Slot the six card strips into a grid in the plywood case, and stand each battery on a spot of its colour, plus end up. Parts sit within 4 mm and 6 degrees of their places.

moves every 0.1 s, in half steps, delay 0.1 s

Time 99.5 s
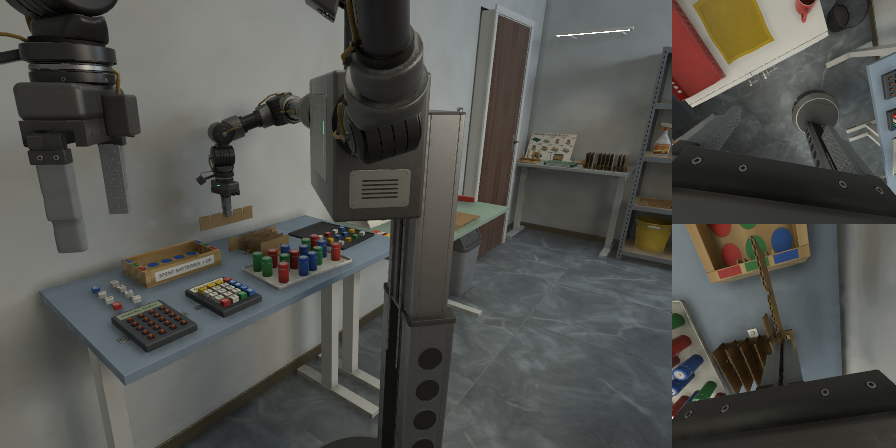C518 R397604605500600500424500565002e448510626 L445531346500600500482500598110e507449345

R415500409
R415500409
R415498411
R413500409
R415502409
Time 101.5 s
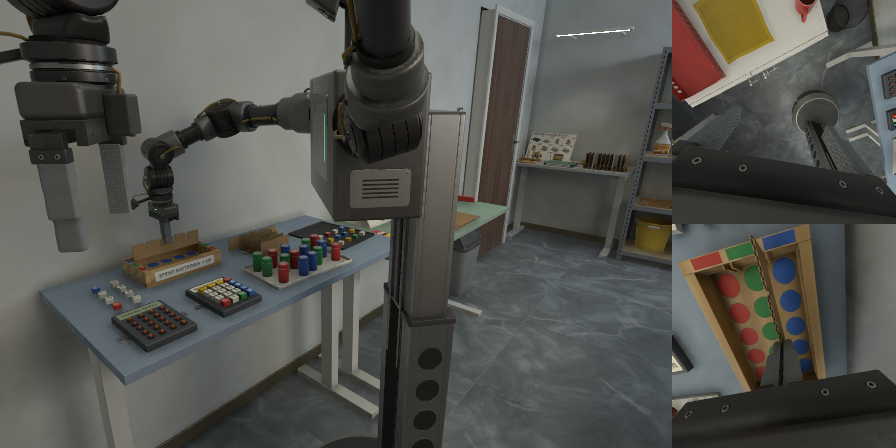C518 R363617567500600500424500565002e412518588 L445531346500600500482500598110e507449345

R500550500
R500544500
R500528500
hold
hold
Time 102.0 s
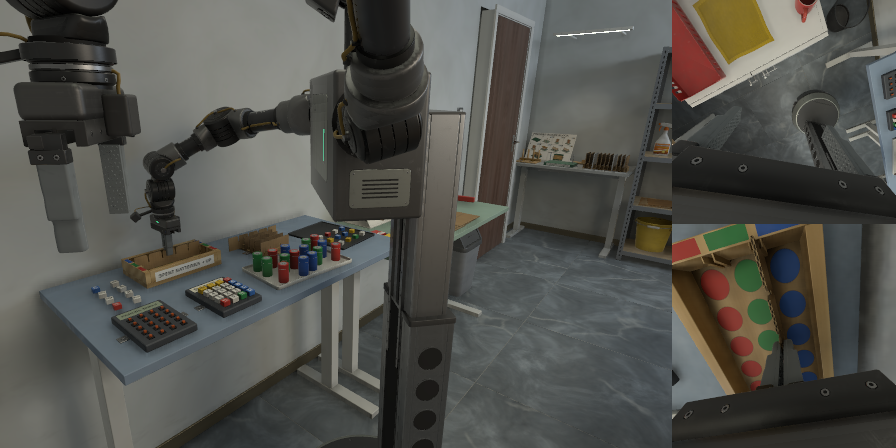C518 R363625567500600500424500565002e411523585 L445531346500600500482500598110e507449345

hold
hold
R498502500
hold
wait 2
R500502500500500500520
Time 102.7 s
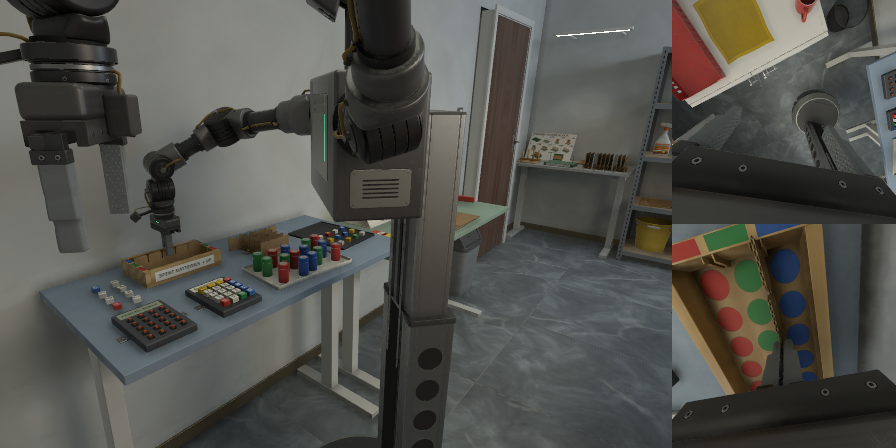C518 R363625567500600500424500565002e411523585 L445531346500600500482500598110e507449345

hold
hold
hold
R500498500
R502482500
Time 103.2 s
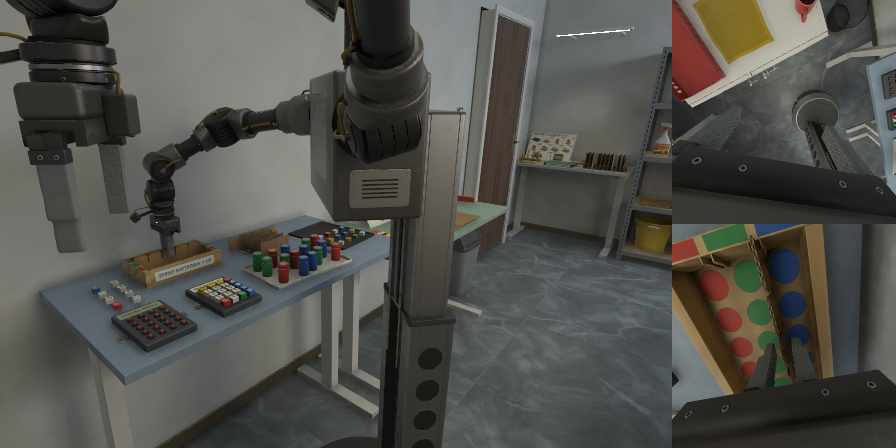C518 R363626567500600500424500565022e411523585 L445531346500600500482500598110e507449345

R502462500
R508442506
R516430514
R537434533
R559450553
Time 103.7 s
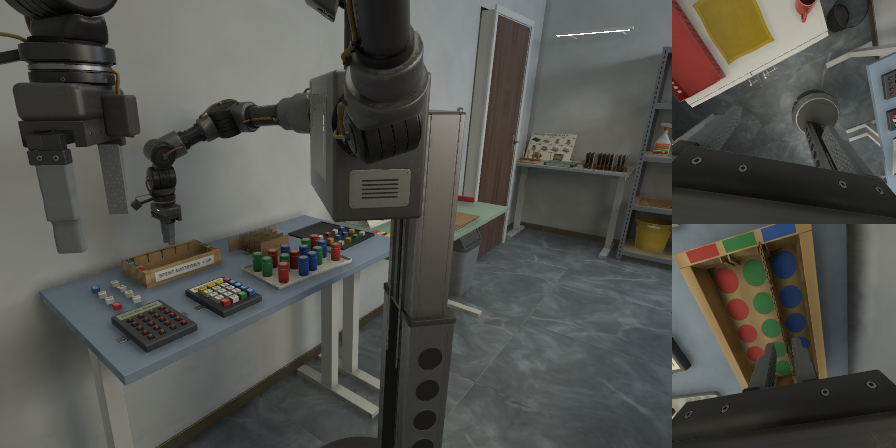C518 R366613569500600500424500565022e414515593 L445531346500600500482500598110e507449345

R579472569
R585488575
R587498575
R585500575
R587500575
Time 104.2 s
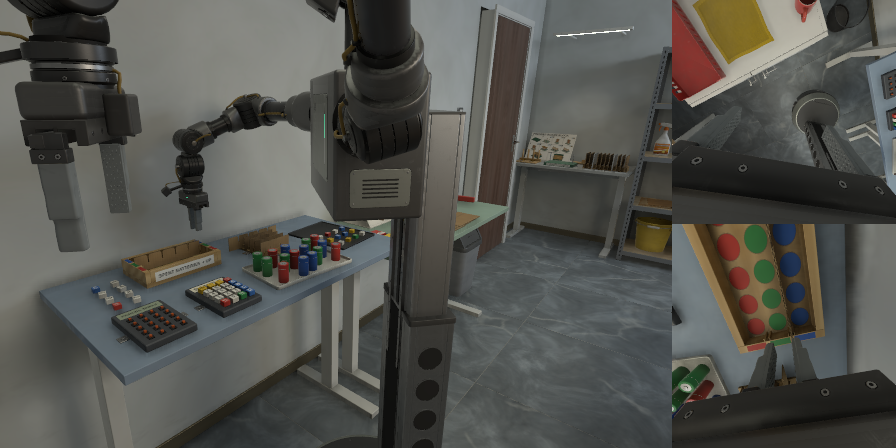C518 R386609588500600500424500565022e432512615 L445531347500600500482500598110e507449345

R587500575
R589500575
R589500577
R587500577
R585504575
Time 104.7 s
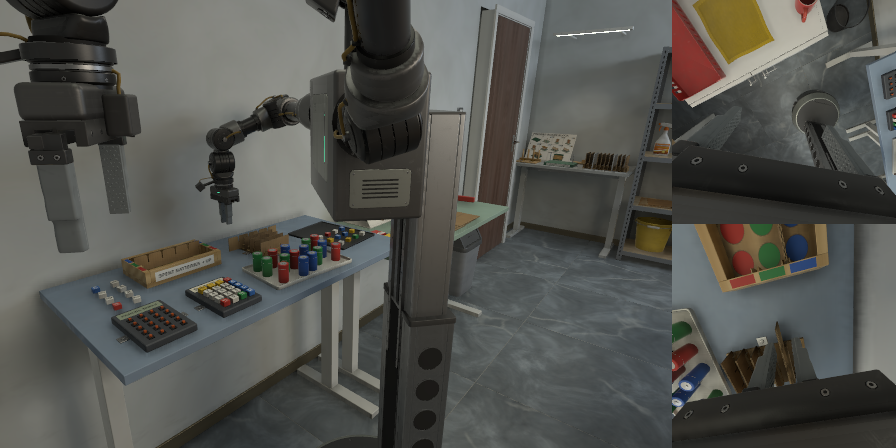C518 R407609607500600500424500565022e455512630 L445531346500600500482500598110e507449345

R581514571
R575526565
R553536547
R532542527
R512532510
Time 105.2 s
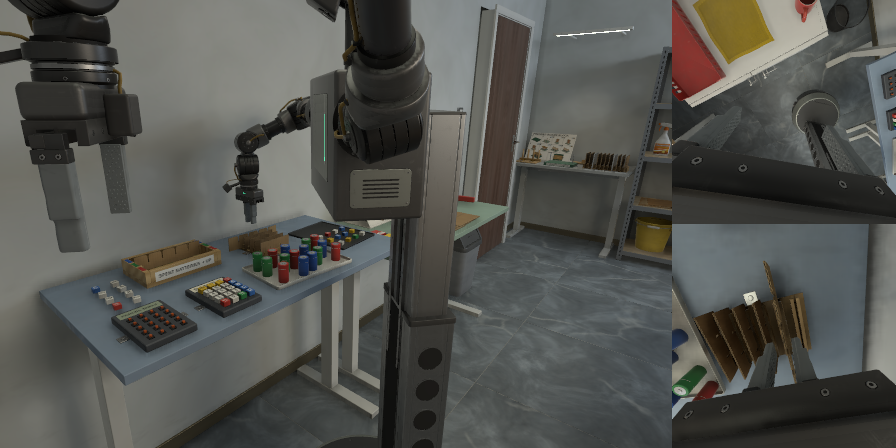C518 R422615620500600500424500565022e471514636 L445531346500600500482500598110e507449345

R502516502
hold
hold
hold
R500520500
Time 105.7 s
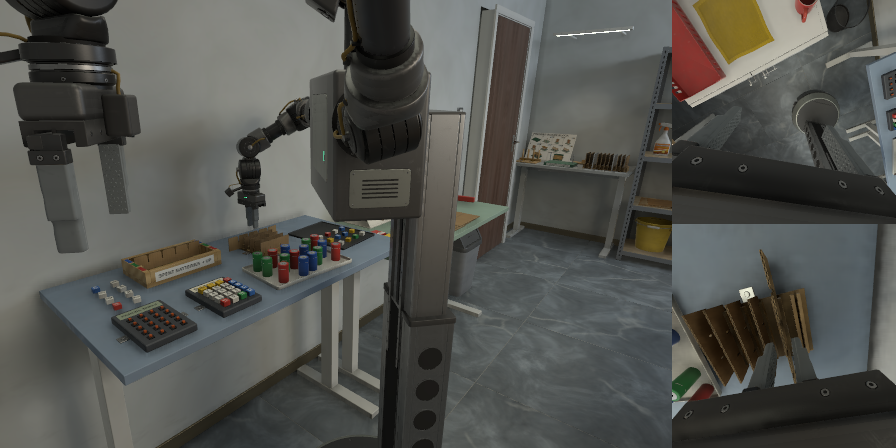C518 R422617621500600500424500565022e471514636 L445531346500600500482500598110e507449345

R500542500
R500552500
R498546500
R500528500
hold
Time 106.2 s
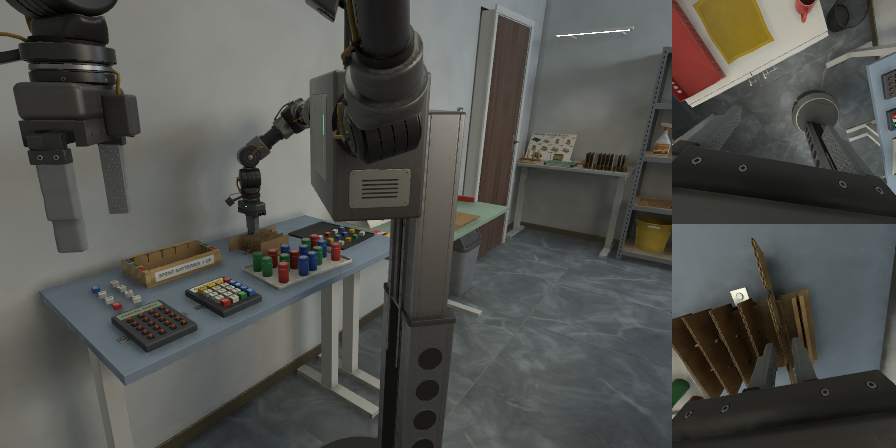C518 R422627621501600500424500565022e465516634 L445531346500600500482500598110e507449345

hold
R502500500
hold
R500500500500500500492
hold
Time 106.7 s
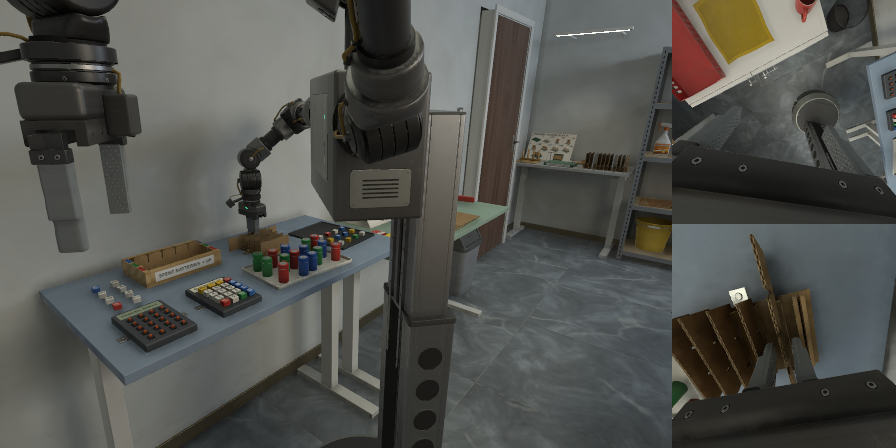C518 R422628621500600500424500565020e465516634 L445531346500600500482500598110e507449345

hold
R500500500500500500494
hold
R500500500500500500497
hold
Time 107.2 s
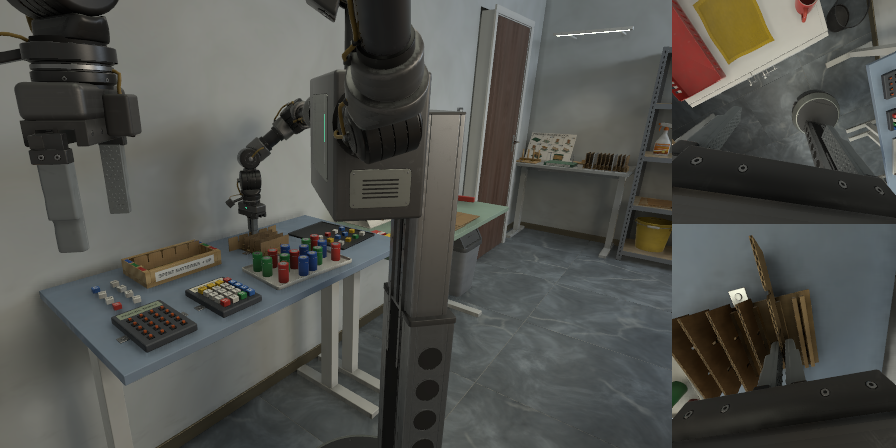C518 R422627621500600500424500565003e465516634 L445531346500600500482500598110e507449345

hold
R500488500
R500466500500500500497
R498438498
R496414496
R486410482
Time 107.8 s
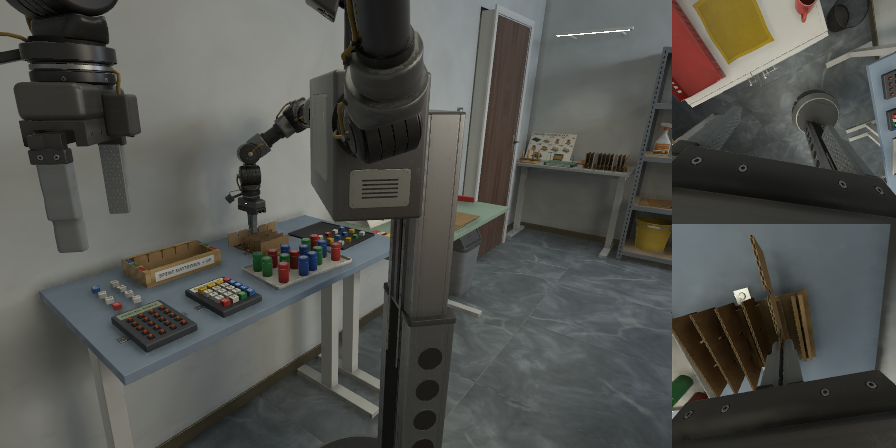C518 R422619620500600500424500565002e471514636 L445531346500600500482500598110e507449345

R469420462
R449444439
R433470423
R425488413e405492466
R421496409e397490456
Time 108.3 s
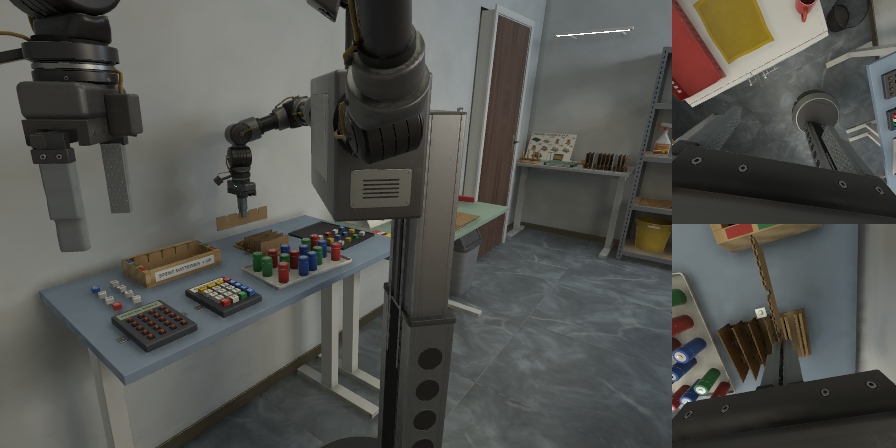C518 R412605608500600500424500565002e459513632 L445531346500600500482500598110e507449345

R423498411e399490450
R425500409
R425500411
R423500409
R421500411
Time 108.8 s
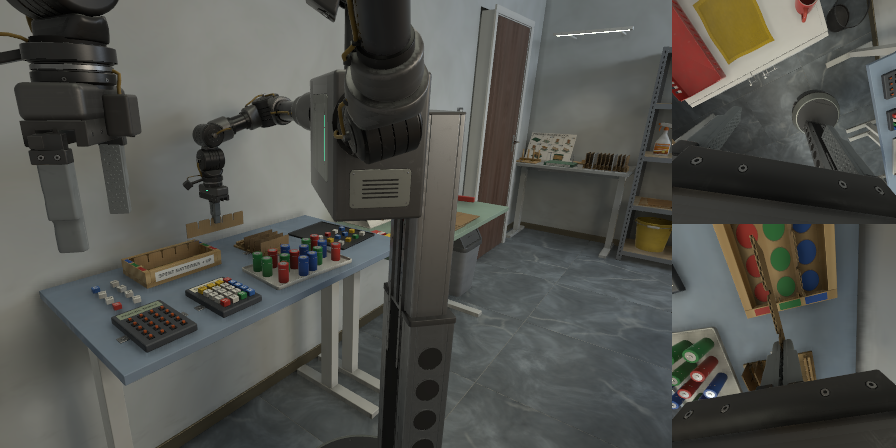C518 R393605586500600500424500565002e435511617 L445531346500600500482500598110e507449345

R423500411
R425504411
R429510415
R441520431
R461530455
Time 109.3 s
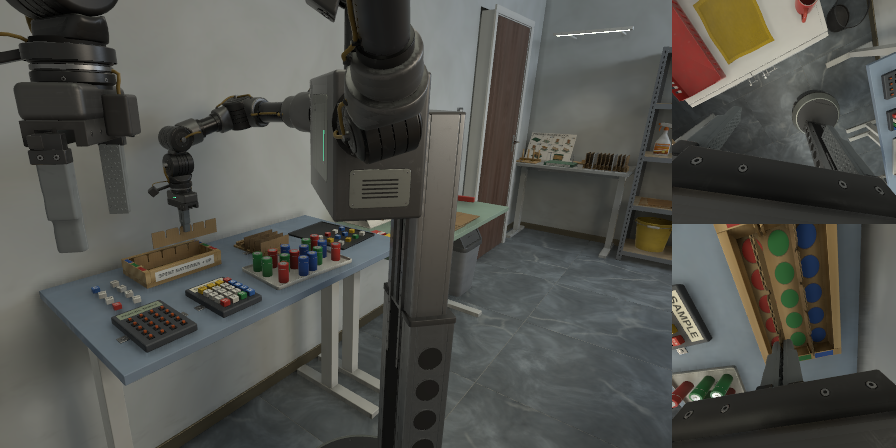C518 R375606564501600500424500565002e417514597 L445531346500600500482500598110e507449345

R480528478
R494516494
hold
hold
hold
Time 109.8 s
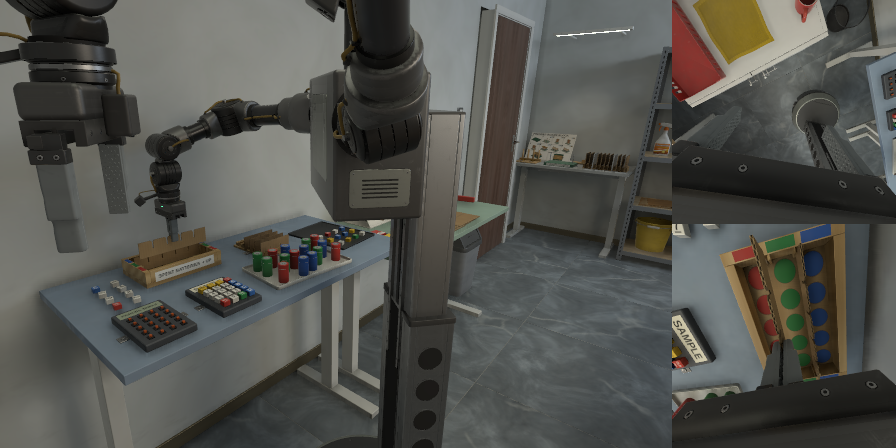C518 R372610559500600500424500565002e415516593 L445531346500600500482500598110e507449345

R500510500
R500522500e496506494
R500534500
R500538500
R502544500
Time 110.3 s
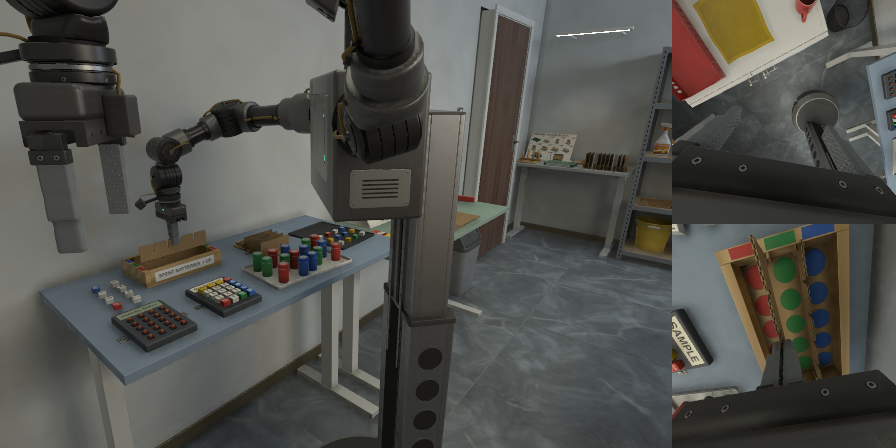C518 R372615559500600500424500565002e414518592 L445531346500600500482500598110e507449345

R500544500
R500542500
R500536500
R500522500
R500508500
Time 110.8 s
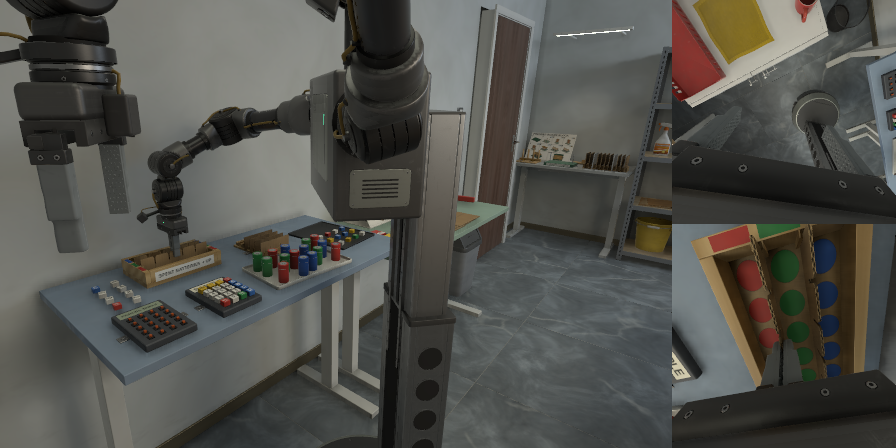C518 R372625559500600500424500565002e414524590 L445531346500600500482500598110e507449345

hold
hold
hold
R500500500498500500520
hold
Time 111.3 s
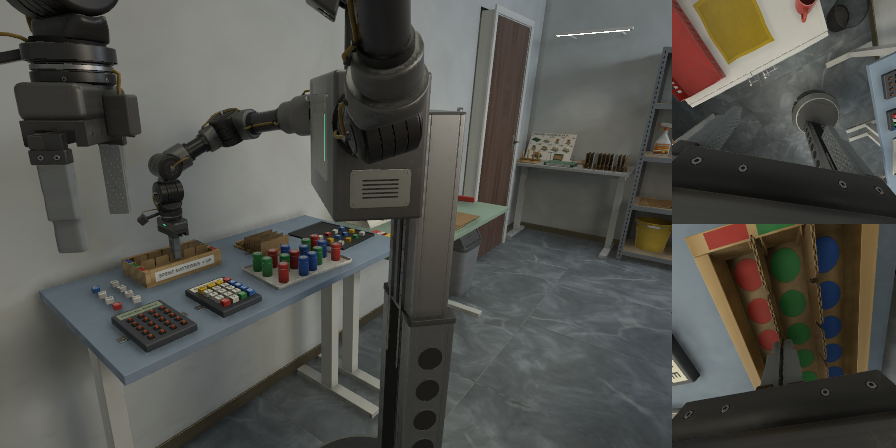C518 R372625559500600500424500565002e414524590 L445531346500600500482500598110e507449345

hold
hold
R500500500
hold
R500488500
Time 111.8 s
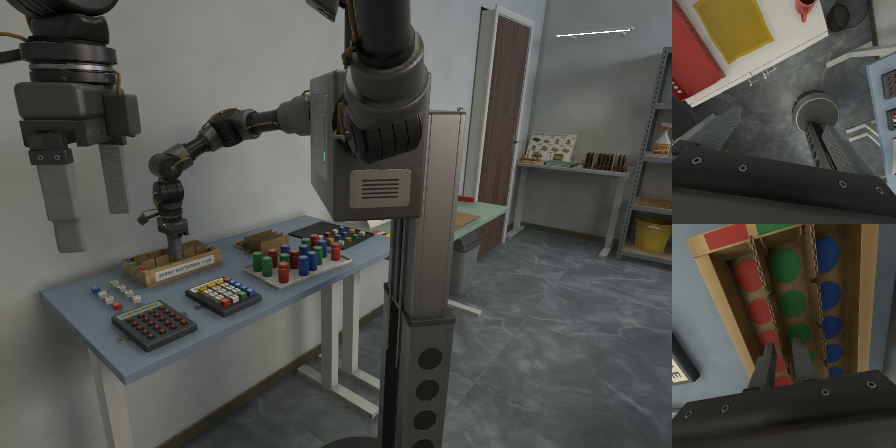C518 R372625559500600500424500565022e414524590 L445531346500600500482500598110e507449345

R500468500
R504444504
R514430512
R532434531
R553448553
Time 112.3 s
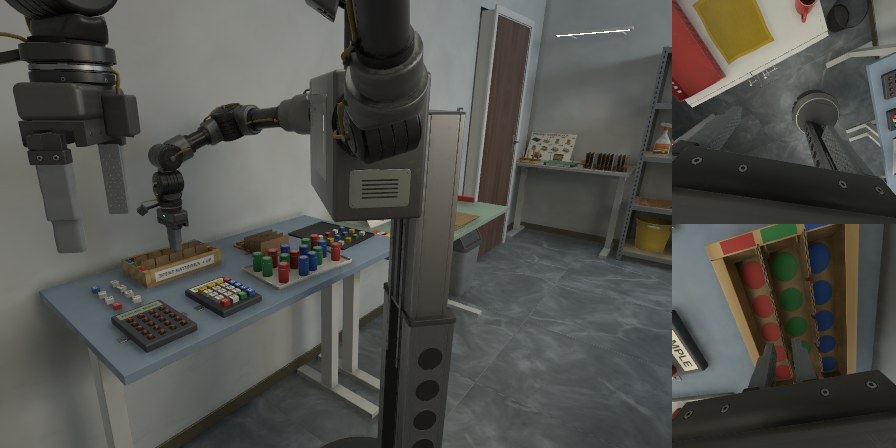C518 R373614561500600500424500565022e417517596 L445531346500600500482500598110e507449345

R571468569
R579486577
R583496579
R585500579
R585500579e589492571
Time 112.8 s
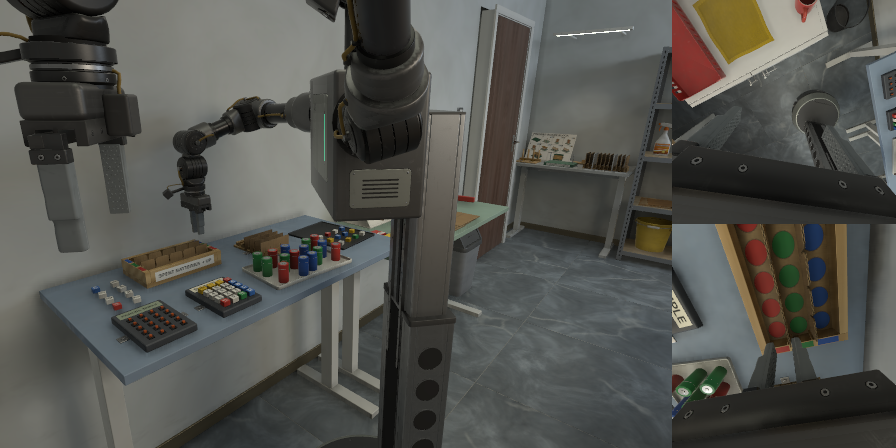C518 R390609578500600500424500565022e434514616 L445531346500600500482500598110e507449345

R583500579e589494563
R583500581e593494559
R583500579
R583502579
R581502579
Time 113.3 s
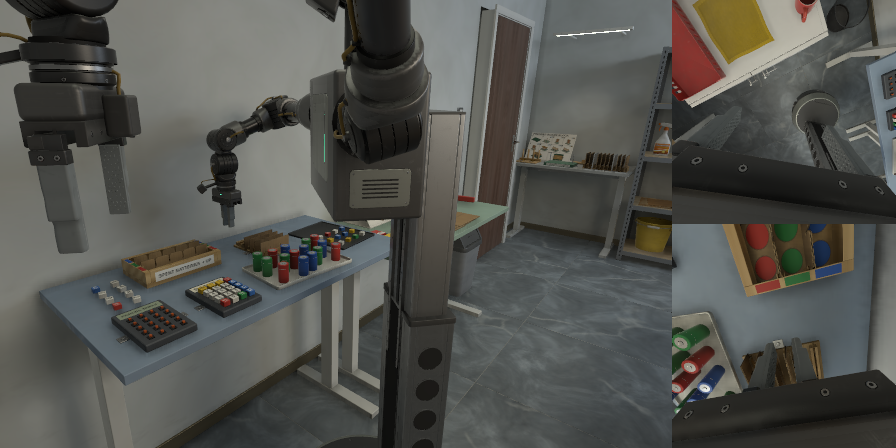C518 R410609598500600500424500565022e457513631 L445531346500600500482500598110e507449345

R579512577
R573524569
R557536553
R533542533
R514536514
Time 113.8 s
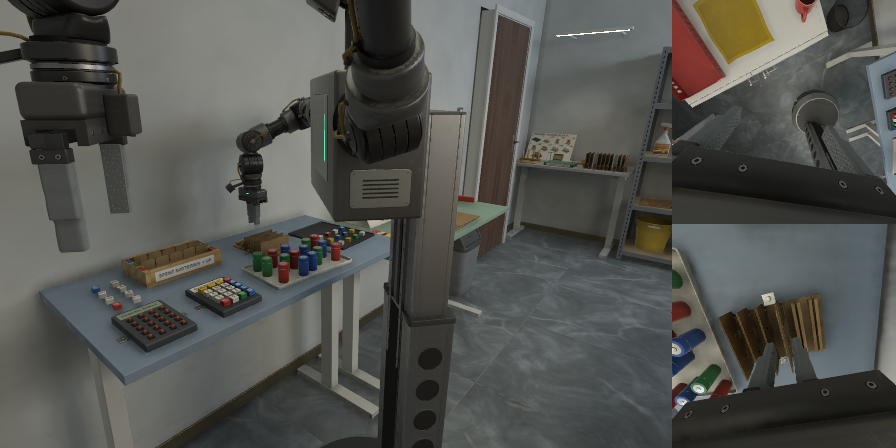C518 R427614615500600499424500565022e475514637 L445531346500600500482500598110e507449345

hold
hold
hold
hold
R502522500
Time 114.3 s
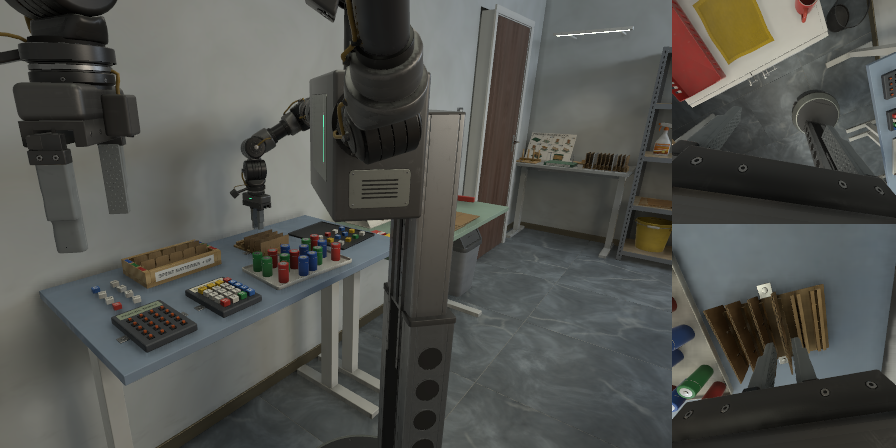C518 R428617616500600500424500565022e474514636 L445531346500600500482500598110e507449345

R500542500
R500552500
R498546500
R500528500
hold
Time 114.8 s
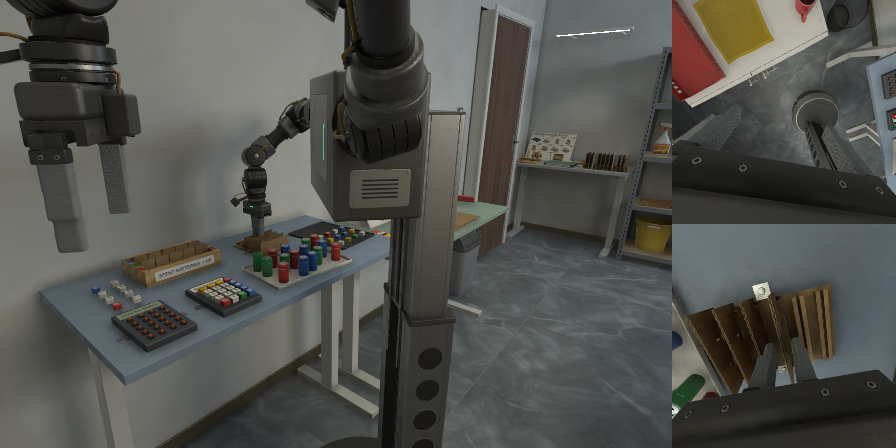C518 R428627616501600500424501565022e469516635 L445531346500600500482500598110e507449345

R502500500
hold
hold
R500500500500500500492
hold
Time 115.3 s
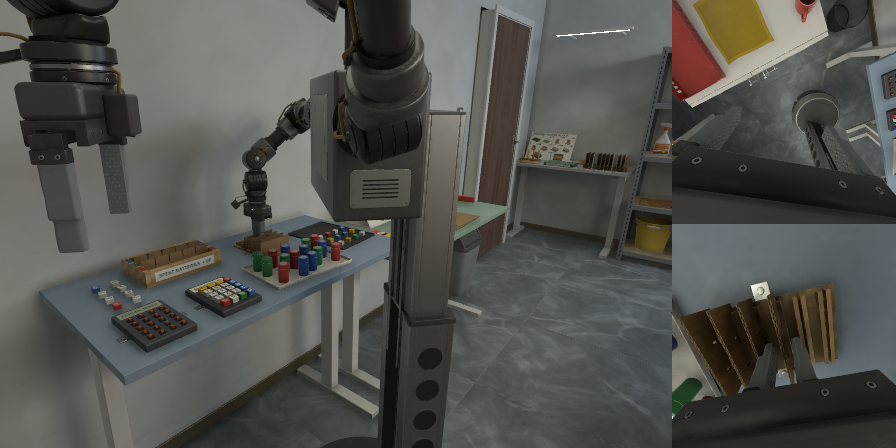C518 R428628616500600500424500565022e469516635 L445531346500600500482500598110e507449345

R500500500
R500500500500500500494
hold
R500500500500500500497
hold
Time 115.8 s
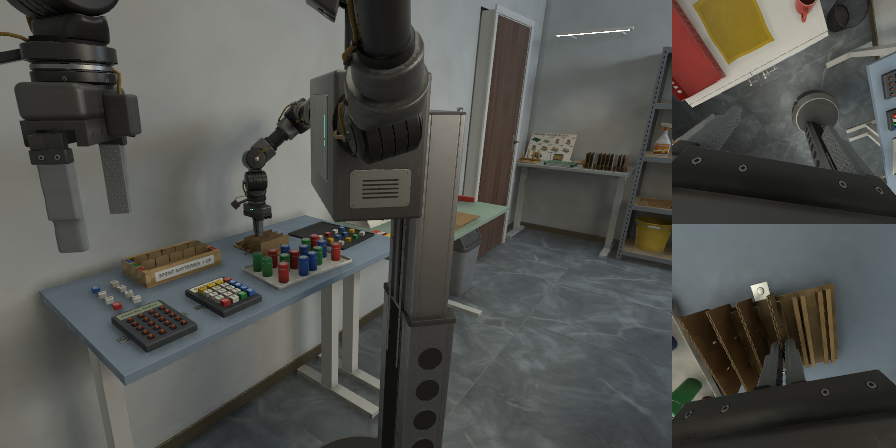C518 R428628616500600500424500565003e469516635 L445531346500600500482500598110e507449345

hold
R500486500
R500464500500500500497
R498436498
R496414496
R482408484500504500500
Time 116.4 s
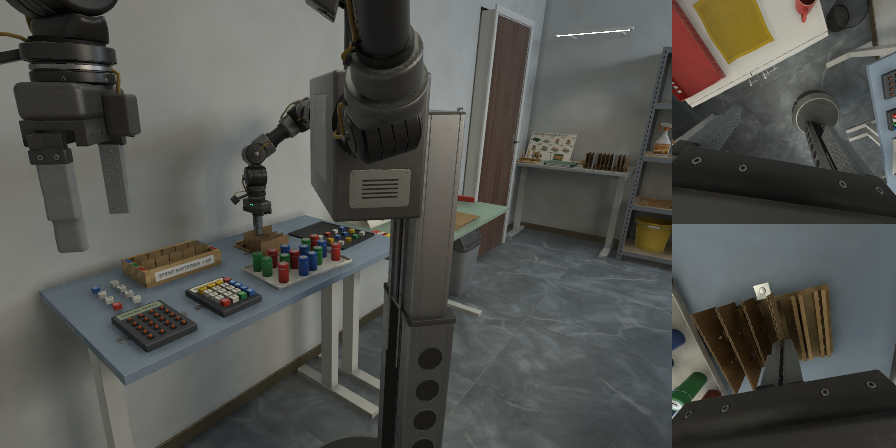C518 R428619615500600500424500565002e474514637 L445531346500600500482500598110e507449345

R461422465500512500500
R443446451500524498500
R437470445500534498500
R437488445502538498500
R441498447500540500500e422494475
